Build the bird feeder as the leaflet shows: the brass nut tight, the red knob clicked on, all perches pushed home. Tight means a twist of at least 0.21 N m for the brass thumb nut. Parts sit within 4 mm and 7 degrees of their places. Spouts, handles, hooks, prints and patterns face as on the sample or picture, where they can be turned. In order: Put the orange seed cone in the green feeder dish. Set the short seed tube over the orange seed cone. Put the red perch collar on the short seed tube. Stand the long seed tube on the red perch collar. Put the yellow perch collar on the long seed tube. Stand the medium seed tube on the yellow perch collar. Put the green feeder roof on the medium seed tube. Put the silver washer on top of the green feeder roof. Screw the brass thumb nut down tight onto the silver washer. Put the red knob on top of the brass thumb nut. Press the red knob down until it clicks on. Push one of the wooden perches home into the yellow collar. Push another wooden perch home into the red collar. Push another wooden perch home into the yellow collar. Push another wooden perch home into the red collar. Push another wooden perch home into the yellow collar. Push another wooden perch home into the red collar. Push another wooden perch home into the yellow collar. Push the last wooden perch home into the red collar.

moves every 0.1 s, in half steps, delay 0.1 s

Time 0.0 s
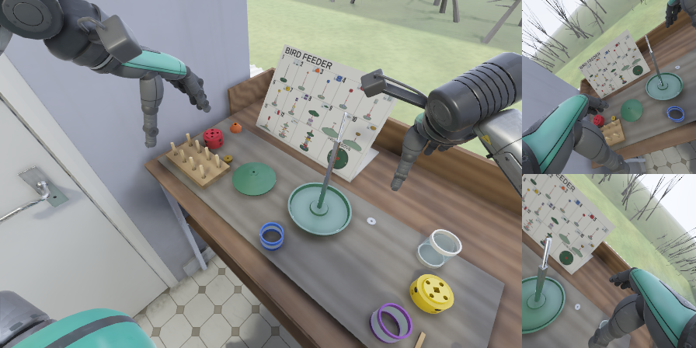C548 R561579329499600501558500581096t515488623i521606624m504606625r487607622l472604602e577568238 L462558338500600500442501419096t515512623i521394624m504394625r487393622l472396602e382555287

hold
R499492498e500488496 L499494498
R499478498e498466490 L499480496e499482496
R499462496502500499500e494444485 L499462496e498464494
R499448496e490434485 L499450496502500499500e498448490
R499446496e489436487 L499448496e498444490
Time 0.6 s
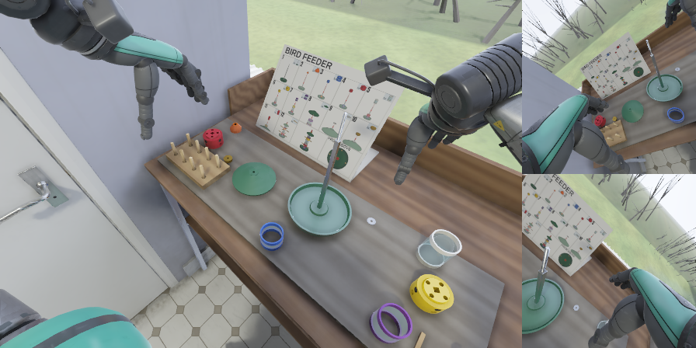C548 R561574329500600501558499581096t515488623i521606624m504606625r487607622l472604602e576562236 L461553337500600501442501419096t515512623i521394624m504394625r487393622l472396602e382551286

R500452500e488442492 L499452498e497448493
R503458501e490444491 L501458502e498450494
R501460502e490446491 L501460504e498450494
R503460501e491448493 L501458502e500450494
R500462500e491452495 L500462500e499454496
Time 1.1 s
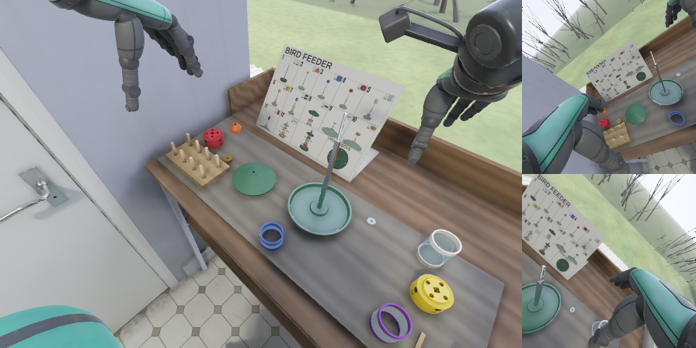C548 R561561329500600501558499581096t515488623i521606624m504606625r487607622l472604602e573546233 L461540337500600501442501419096t515512623i521394624m504394625r487393622l472396602e381537284

R500466500e493454494 L500464500e497458499
R501474502e495456493 L501472502e496462501
R501488502498500501500e499470496 L501486504498500501500e497478503
hold
R503504501 L503504501
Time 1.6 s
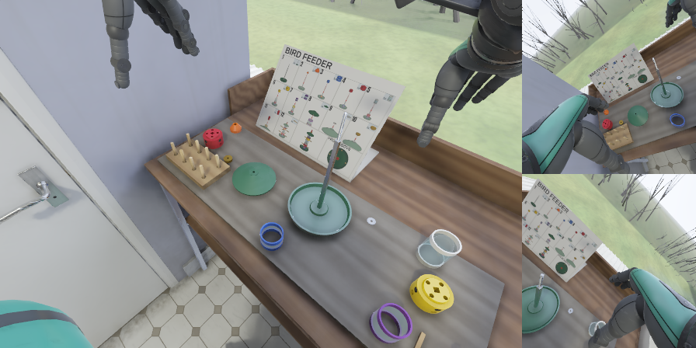C548 R561554329499600500558500581096t515488623i521606624m504606625r487607622l472604602e572534232 L461534337500600500442500419096t515512623i521394624m504394625r487393622l472396602e381527283

hold
hold
hold
B500503499
B499510496
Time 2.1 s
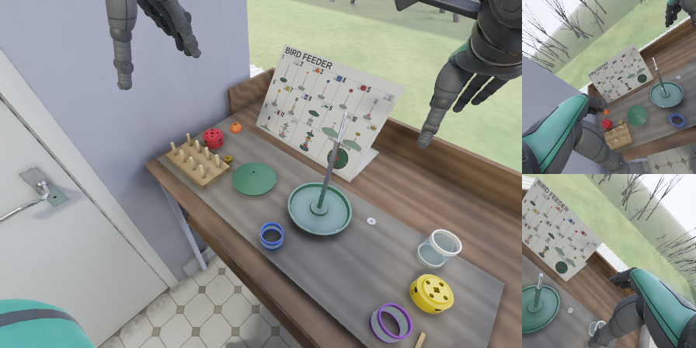C548 R562555329499600500558500581096t515488623i521606624m504606625r487607622l472604602e572535232 L462534338500600500442500419096t515512623i521394624m504394625r487393622l472396602e381527284

B498520493
B498529490
B498536487
B497542485
B497546483
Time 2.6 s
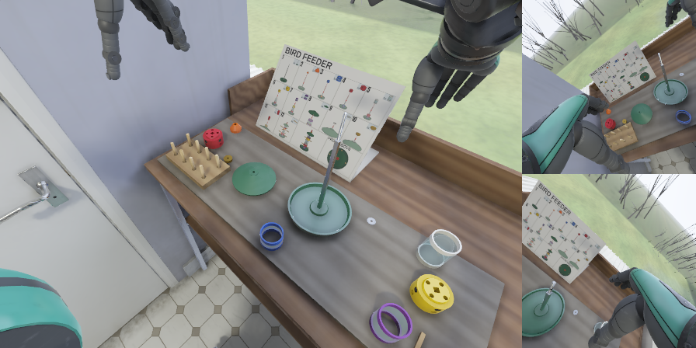C548 R554555333499600500561500579096t515488623i521606624m504606625r487607622l472604602e563535235 L455534345500600500439500421096t515512623i521394624m504394625r487393622l472396602e374527292

B497548482
B497549481
B497549482
B497546483
B497542485
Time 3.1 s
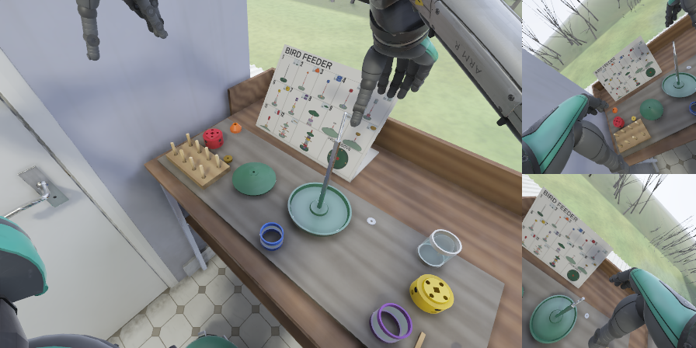C548 R541555342499600500566500575096t515488623i521606624m504606625r487607622l472604602e543535243 L442534360500600500434500425096t515512623i521394624m504394625r487393622l472396602e358527313

B497536487
B498529490
B499520492
B500511495
hold
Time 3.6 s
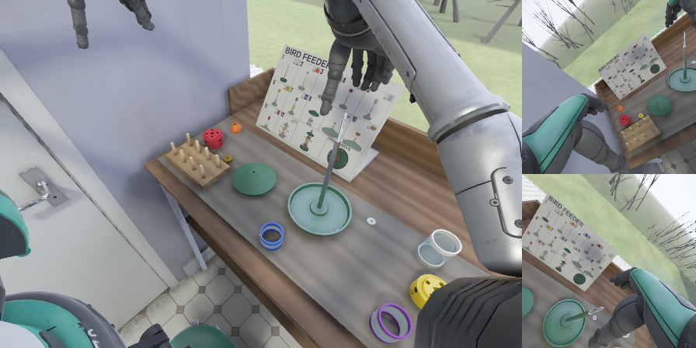C548 R532555349500600500569500572096t515488623i521606624m504606625r487607622l472604602e530535250 L434534371500600500431500428096t515512623i521394624m504394625r487393622l472396602e348527327

L506496494
hold
hold
hold
hold
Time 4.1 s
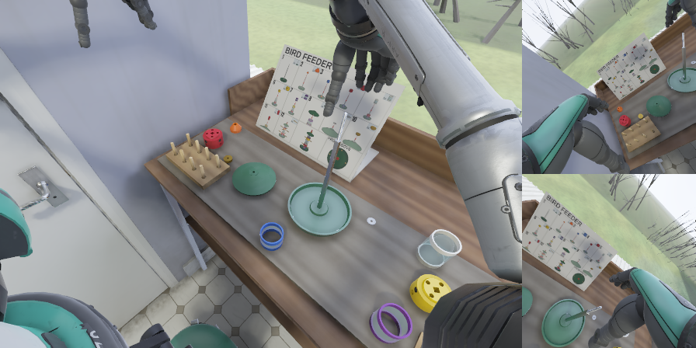C548 R533555348499600500569500572096t515488623i521606624m504606625r487607622l472604602e529535250 L435534370500600500431500428096t515512623i521394624m504394625r487393622l472396602e348527328

hold
hold
hold
E497507
E487529
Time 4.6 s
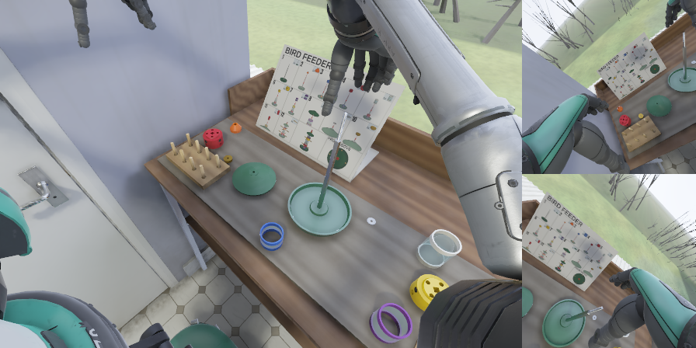C548 R533555348499600500569500572096t515488623i521606624m504606625r487607622l472604602e529535250 L435534370500600500431500428096t515512623i521394624m504394625r487393622l472396602e347527328

E473561
E461588
E456599
E462587
E475558
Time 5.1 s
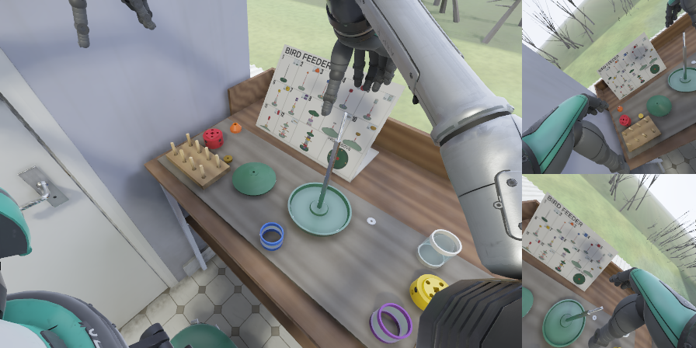C548 R533555348499600500569500572096t515488623i521606624m504606625r487607622l472604602e529535250 L435534370500600500431500428096t515512623i521394624m504394625r487393622l472396602e347527328

hold
hold
hold
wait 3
L500500500
L498504507499498499500
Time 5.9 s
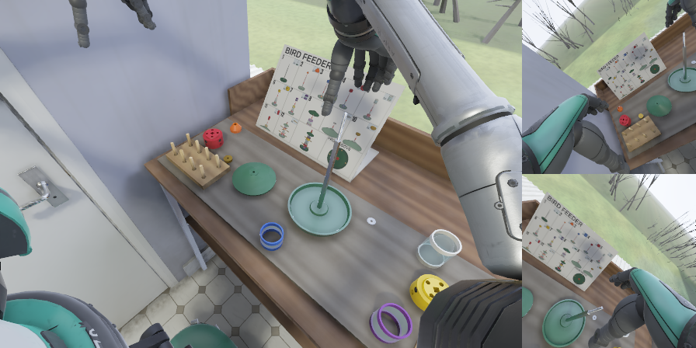C548 R533555348499600500569500572096t515488623i521606624m504606625r487607622l472604602e529535250 L435534370500600500431500428096t515512623i521394624m504394625r487393622l472396602e347527328

L493512528497490494500
L486526556495482486500
L482546581492474480500
L481570601490468477500e489572526
L488596611487464474500e494584529
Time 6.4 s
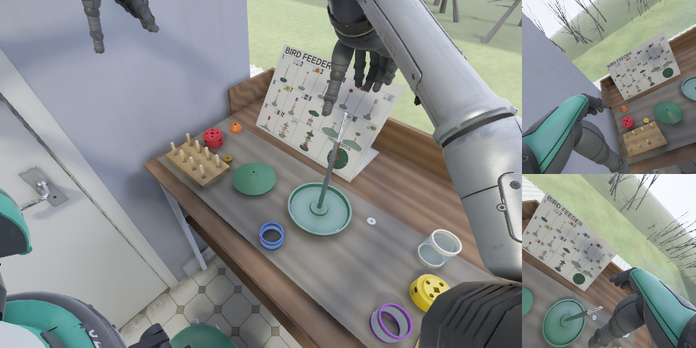C548 R533555348499600500569500572096t515488623i521606624m504606625r487607622l472604602e529535250 L432541383512599496443504418096t515512623i521394624m504394625r487393622l472396602e346534332

L501620610487462474500e505596536
L521642603487464477500e516606542
L546656586487470480500e532610541
L571660563488476484500e544604536
L592654538491482487500e554592532
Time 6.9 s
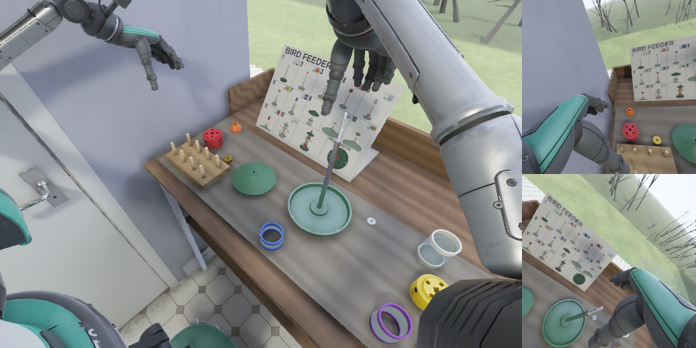C548 R532555348499600500569500572096t515488623i521606624m504606625r487607622l472604602e529535250 L437576409534594490470501405096t515512623i521394624m504394625r487393622l472396602e349559341

L604638513496490490500e560582527
L606618495499496493500e560570521
L598592483502498493500e555554515
L582566480502500493500e545538511
L556540481502502496500e534524507
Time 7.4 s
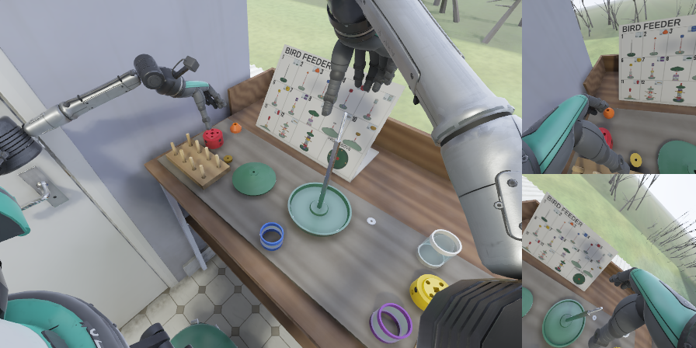C548 R533555348499600500569500572096t515488623i521606624m504606625r487607622l472604602e529535250 L463608411542590489476499403096t515512623i521394624m504394625r487393622l472396602e364580348

L529520490e517512504
hold
L501500499
hold
hold
hold
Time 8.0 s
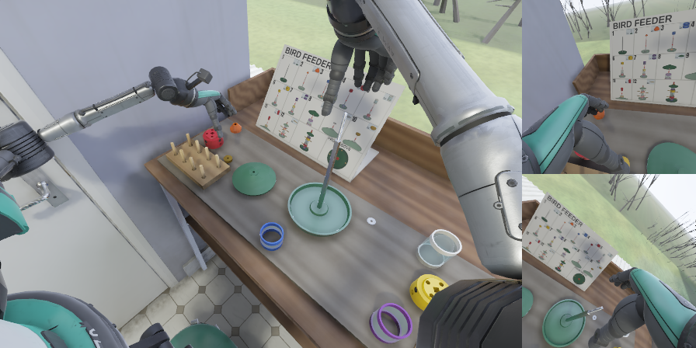C548 R533555348499600500569500572096t515488623i521606624m504606625r487607622l472604602e529535250 L469612409542590489476500403096t515512623i521394624m504394625r487393622l472396602e369583349

Ri501500500r500494501l500499500
Ri502500500m501500500r500467498l502482507
Rm502500500r502438474l505451500
Ri502500500m502500500r502444453l507437475
Rr503468451l505455455
Rr502492471l503483458
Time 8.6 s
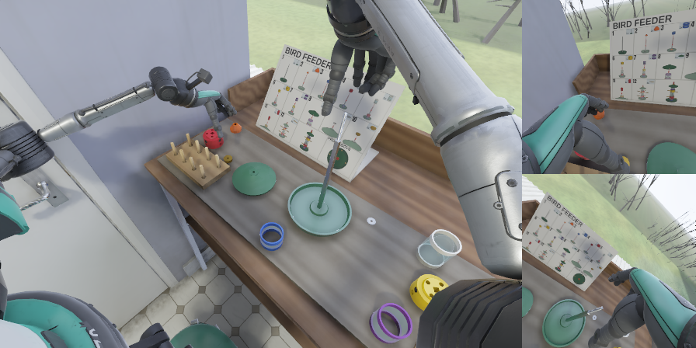C548 R533555348499600500569500572096t515488623i523605624m506606625r490542588l477545593e529535250 L469612409542590489476500403096t515512623i521394624m504394625r487393622l472396602e369583349

Rr500499490l500499479
Rl501500496
Rr500501496l501500497 Lm500501500
Rr500500498l501500498 Li498500500m500512501r500507501l500501501
Rr500500498 Li496500500m500543488r500533498l502518507
Rr500500499l500500499 Li495500500m501558464r502562474l505549500
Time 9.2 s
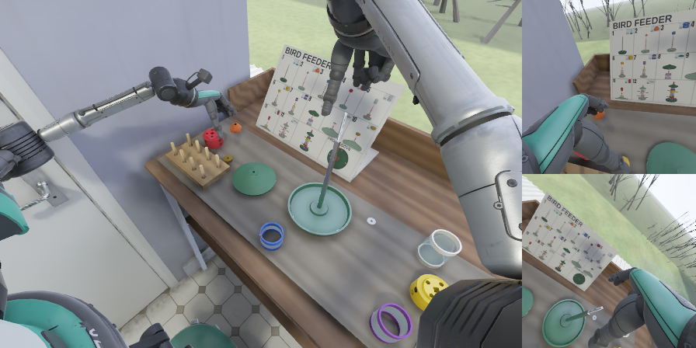C548 R533555348499600500569500572096t515488623i524605624m506606625r490540567l479539560e529535250 L469612409542590489476500403096t515512623i521394624m504396626r487394622l472396602e369583349

Lm502545454r502556453l507563474
Li498500500m502521465r503532451l505545454
Ll503517458
Lm501502493r500501490
Lm500500495l501500496
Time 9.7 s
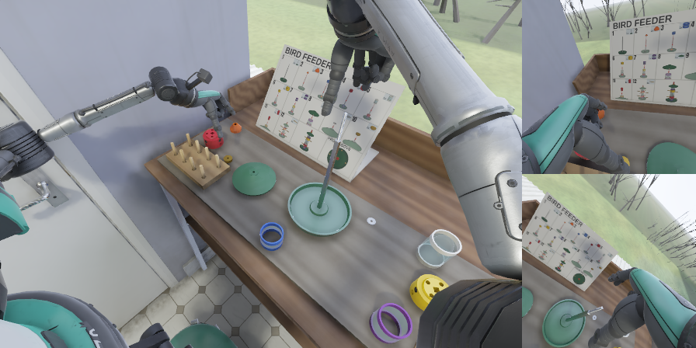C548 R533555348499600500569500572096t515488623i524605624m506606625r490540567l479539559e529535250 L469612409542590489476500403072t515512623i516395624m506456579r490460572l478462567e369583349

R493506504503500506500t500505501i500492501m500495500 L500502503t500495501i500505501r500499496l501500498
R478518509509500519500 L501506510500498500500t500490501i500510501
R458530516515502538500t500504501m500495500 L502514523500494500500t500488501i500511501l500499498
R438540521521506559500t500505500i500498500m500495500 L504524540500490500500t500488500
R424540523524508573500t500505501i500498500m500498500r500500499 L506534557500486500500t500495500i500507500
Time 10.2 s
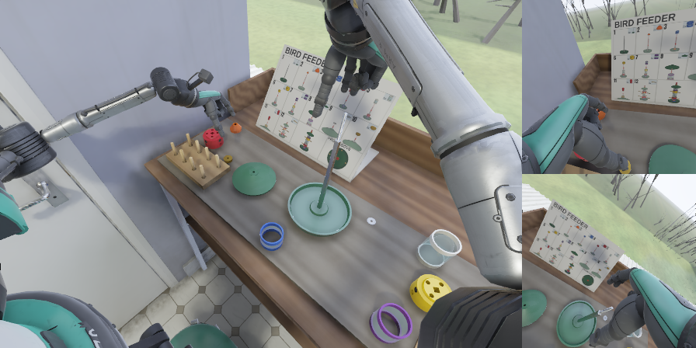C548 R527558350486599506569506572092t515492624i524597625m506602625r490540567l479539559e531538250 L469613412543590490477500403058t515503624i516404625m506456574r490460566l479461560e370584349

R421532520522512580500t500520502i499491501m500492500r500501498l500501499 L505540568500484500500t500496501i500505501
R423520513517516582500t500503500i500499500m500498500r500500499l500501500 L506544575503482500500t500482500i500520500m500500498r500500498l500500498
R427508507513518583500t500497499i500502500 L508546577503480500500t499498500i499501500m500501500r501500500l501500500
R435496503509520584500r500500501l500500501 L507544573503480500500t500502499
R445486499505520585500t500495499 L505538565503484500500m500500501r500500501l500500501
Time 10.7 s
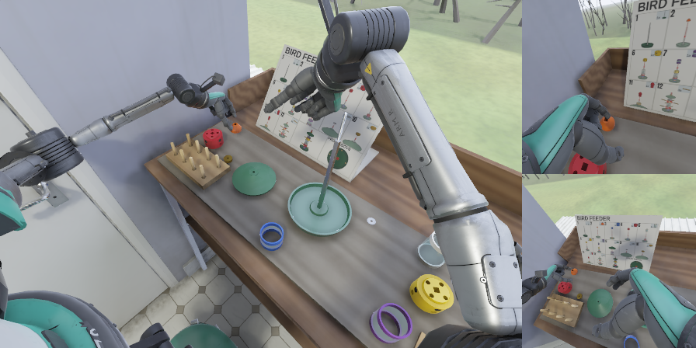C548 R505564355429565527562540568078t515502625i524594626m506596625r490540565l479540559e537556247 L470624429544590496491500400034t515487625i515420626m506456573r490460565l479461559e383589350

R456480494500520586500 L503530551501488501500
R468476491497520586500 L501520534500490500500
R479472489493520585500 L502510520
R488470490489520583500
R498472489486520583500 L500500503503498500500
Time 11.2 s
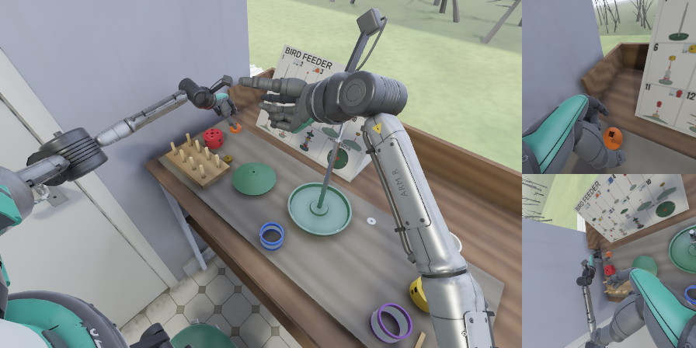C548 R494556355410499543527577558085t515497624i524596626m506597625r490540566l478539560e539573242 L471632441544590500501499400047t515496624i515411625m506456574r490460566l478461560e394590351

R508474488485518584500
R516476485483516583500
R525480486481516583500
R530488486478516583500
R538494485478514583500
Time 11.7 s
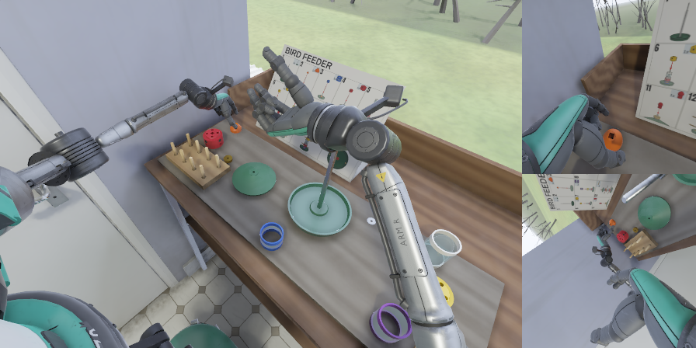C548 R498547352440448561471585545085t515497624i524596626m506597625r490540566l478539560e539586234 L471632441544590501502501400047t515496624i515411625m506456574r490460566l478461560e395590351

R540500485476512581500
R543506485476512581500
R545514484475512582500
R546522482474510581500
R546528479474508581500
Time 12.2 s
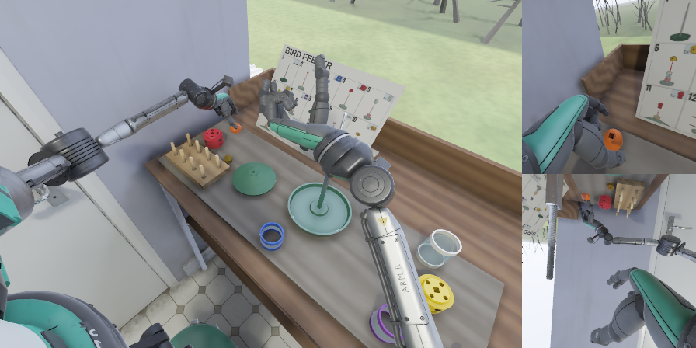C548 R511547349495438579422552535085t515497624i524596626m506597625r490540566l478539560e539593224 L471632441544590501502501400047t515496624i515411625m506456574r490460566l478461560e394590351

R543536479474510581500
R542544478474510581500
R538550476474510581500
R534556472474510581500
R530560470474510581500
